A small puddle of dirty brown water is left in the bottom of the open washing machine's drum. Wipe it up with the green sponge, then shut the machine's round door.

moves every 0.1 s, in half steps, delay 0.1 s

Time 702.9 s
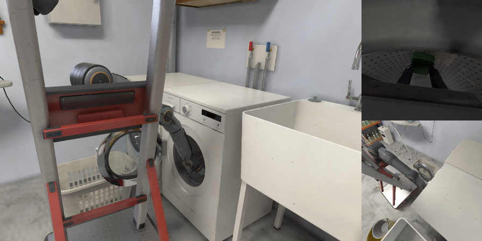C519 R561735613562574525454508588047e479593553

R452506465496508509500
R456506466495504507500
R462504473497498505500
R463494498501490506500
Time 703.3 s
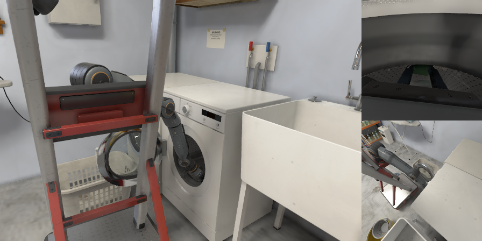C519 R553735607560577523455508589047e480585557

R462484524508484509500
R466484540512482510500
R468492544512484510500
R468496544512484510500
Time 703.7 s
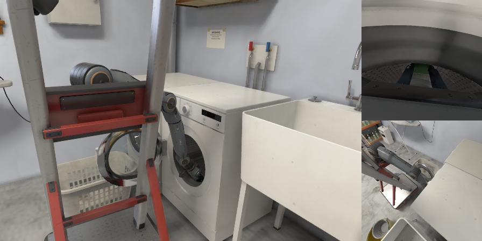C519 R545732614552578535445499584047e482580558

R470498541512484510500
R481510527508484509500
R493522514501486506500
R511518512500494502500
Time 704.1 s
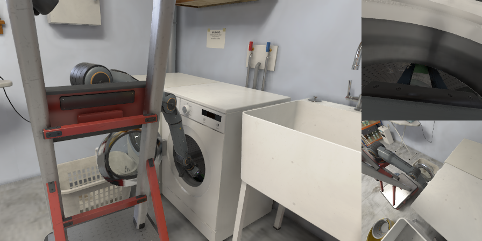C519 R541734621543578545436491577047e482582557

R527512519502506498500
R538508527505510495500
R541506530507508492500
R538504527
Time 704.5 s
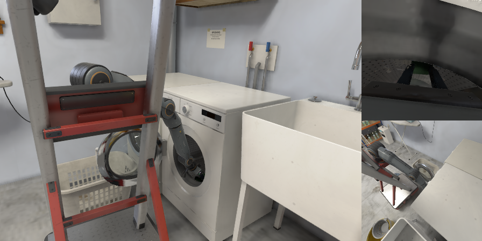C519 R548735626548576545440491579047e479590554

R531504522503502497500
R519504514
R507504505
hold
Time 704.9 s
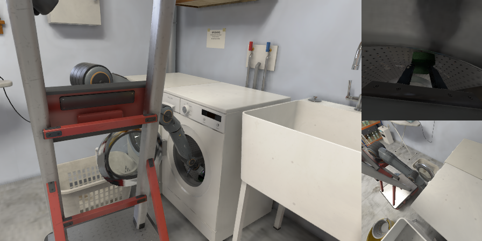C519 R553735629549574545440491580047e478595552

hold
hold
hold
hold
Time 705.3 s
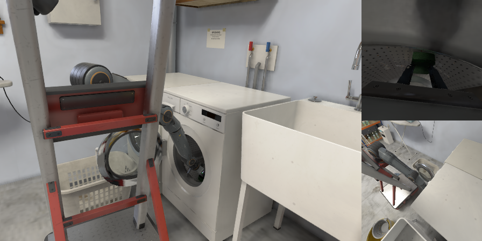C519 R553735629549574545440491580047e478595552

hold
hold
hold
hold
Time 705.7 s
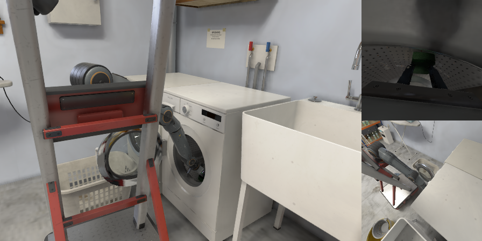C519 R553735629549574545440491580047e478595552

hold
R495484507514504497500
R487462517528506498500
R481464525532504505500
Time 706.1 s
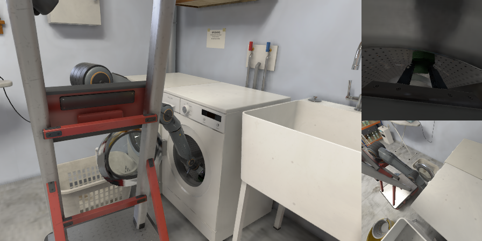C519 R551731631551569551442484580047e479592554

R479478527527502513500
R479488527524502517500
R483486526522500518500
R483486526522500518500
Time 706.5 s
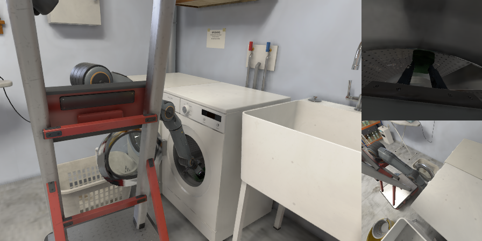C519 R547728636544564563446463575047e480590553

R481490527520498518500
R483512526508494519500
R486530521496492517500
R480524502492494510500
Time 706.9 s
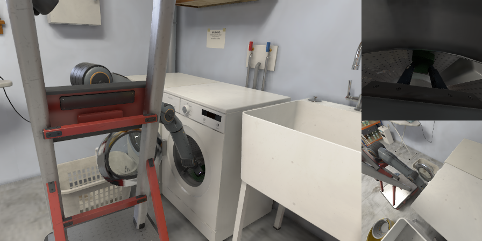C519 R544729642534565569449451571047e479596550

R465512481495496505500
R455510471495496505500
R452506467493498508500
R454504469493502508500
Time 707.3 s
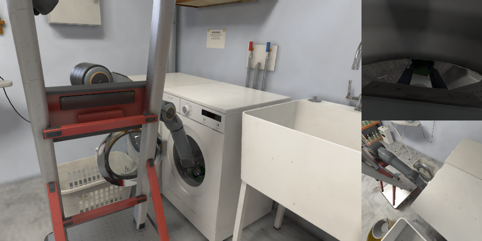C519 R537730637530568567450451572047e482588553

R465504471493504506500
R492502463485502495500
R518500451478498482500
R530504451475496477500
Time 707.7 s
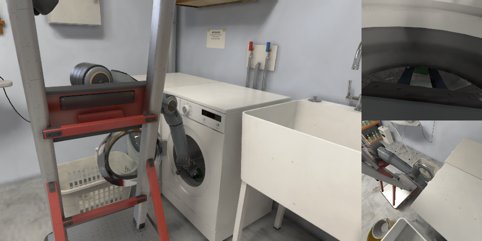C519 R535730629534572560449460577047e483581556

R531512453473498479500
R532512456473498479500
R531510454473498479500
R531506454473498479500
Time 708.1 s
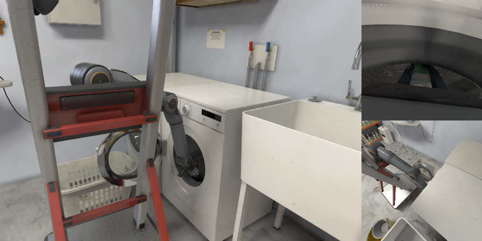C519 R542732619545576546443484581047e483580557

R529504455473500479500
R531500454473500477500
R531496454471498480500
R531492454471498480500
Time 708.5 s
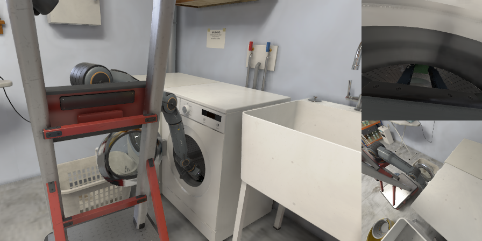C519 R549732609556576531442510581047e483580558

R532490456473500479500
R531488454471500480500
R532484456472498482500
R530482459470498482500
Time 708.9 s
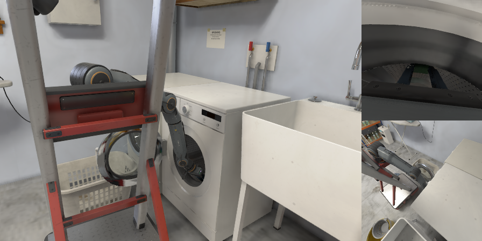C519 R556730600567572517444534575047e482580558

R529482461470498486500
R520498471480498494500
R517516484490498500500
R521520502498502498500
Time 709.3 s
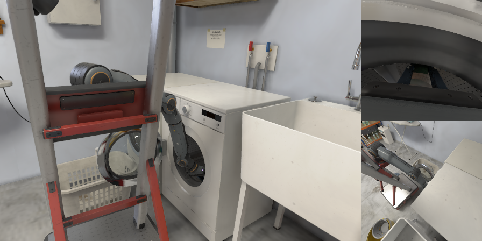C519 R561729594571570507445548568047e482583557

R532510514503504495500
R540506524505504495500
R545506527505502495500
R540506524505500495500
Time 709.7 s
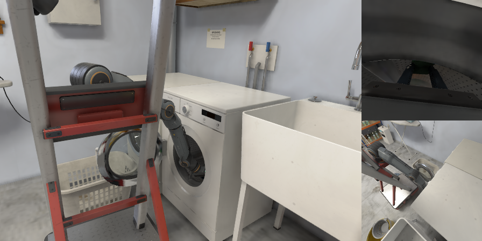C519 R568730599574567507449549571047e479592553

R529502522507498496500
R495492526516496499500
R458480532527496502500
R438480534531498510500
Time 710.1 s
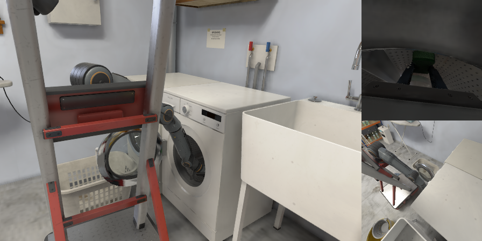C519 R567728604574565515448541575047e480590554

R437488530530500516500
R440492525528500518500
R441490523528498518500
R443486522528500518500
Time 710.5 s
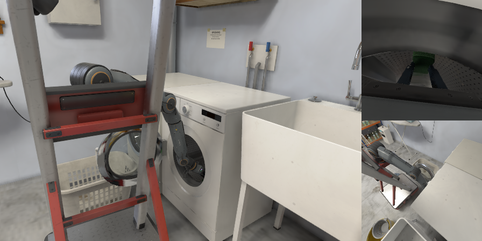C519 R554726610566569531444517581047e482578559

R445482520527502519500
R457470517521504512500
R470456513513506501500
R473442506505508497500
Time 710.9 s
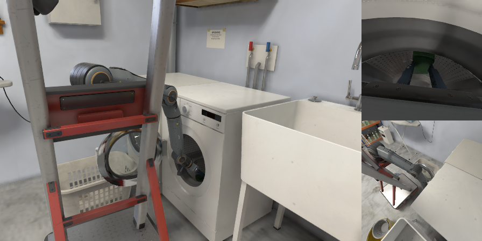C519 R544719614561569540445500584047e482569563

R471430500503510497500
R462426486498508502500
R452428467492504512500
R443434453488498519500
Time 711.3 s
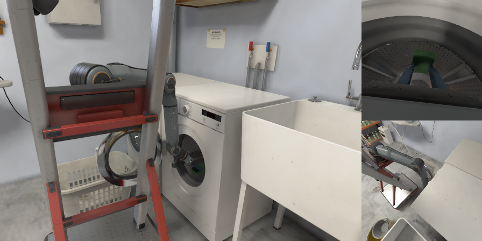C519 R535704611561570536450499586047e480550569

R438444442485494524500
R442442441487492517500
R449430445495492505500
R457424454505492493500
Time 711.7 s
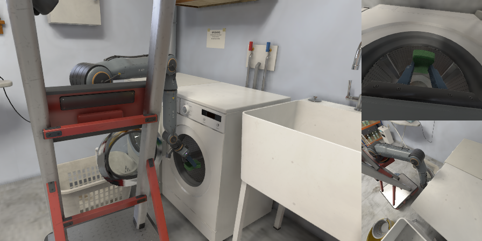C519 R523690599551579533445500584047e481529567

R466422464512494481500
R477438476512496481500
R487460486509496486500
R496480493506498491500
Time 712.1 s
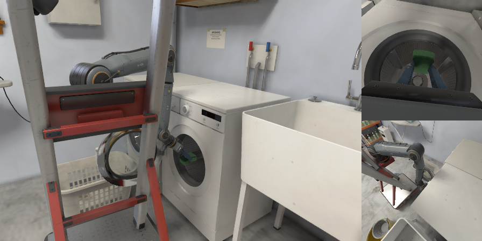C519 R517677593558570542442500581047e479522567

R500494498
hold
hold
hold
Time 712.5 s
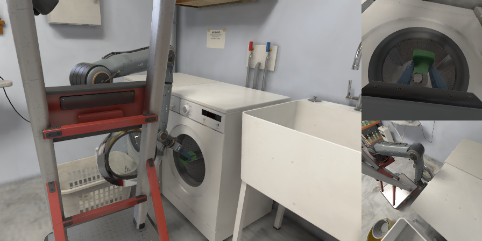C519 R517676593560568543442500581047e479522568

hold
R491490496498500502500
R480476492497502505500
R462452486495504507500
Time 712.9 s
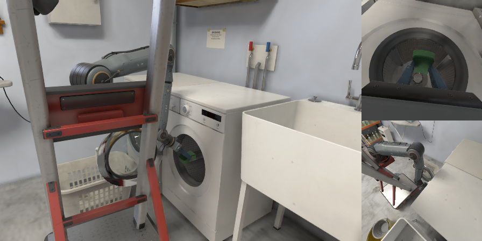C519 R515673592559570542442500582047e478519568

R448436478492504510500
R440424476492504512500
R438420478492504512500
R440416480492504512500
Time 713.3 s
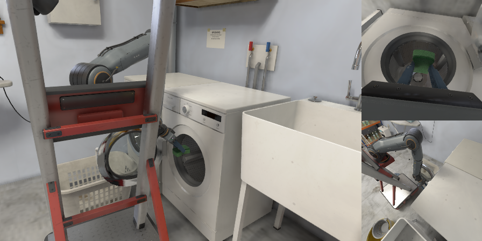C519 R503658587554576536445500583047e468499566

R445412483492504510500
R450408488493504508500
R456406493495504507500
R460404496497504507500
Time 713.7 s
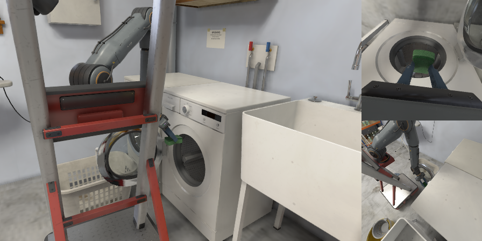C519 R492638584550581531447500585047e454475558

R465402499497502505500
R472400502497502505500
R476398503
R480398502
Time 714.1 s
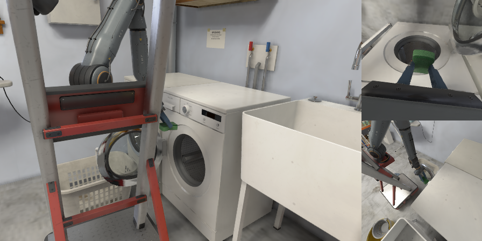C519 R486616584548583529449500586047e441455540

R484396501
R492394502500498500500
R499396504502498500500
R511396506502498498500
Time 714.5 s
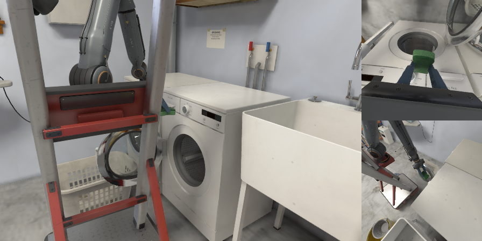C519 R483594584548582530448500585047e430442517

R522398510501496496500
R540404516503496495500
R554414521503496495500
R570432530503496495500
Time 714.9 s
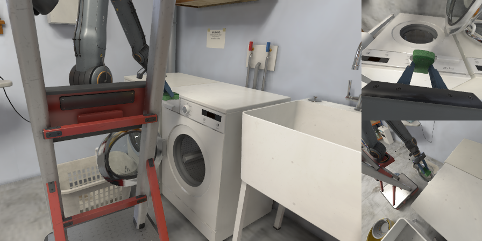C519 R491573587550580533446499584047e425437501

R581448536503498495500
R591466542501498496500
R594482545
R594494549501500496500
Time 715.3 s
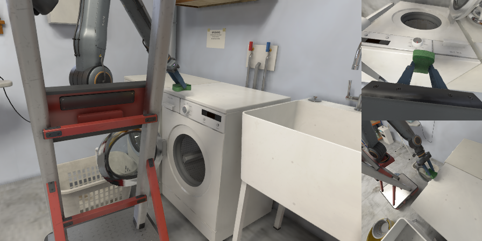C519 R510565596551579534444500583047e431439506

R592500548
R590506546
R585512543502498498500
R573520537
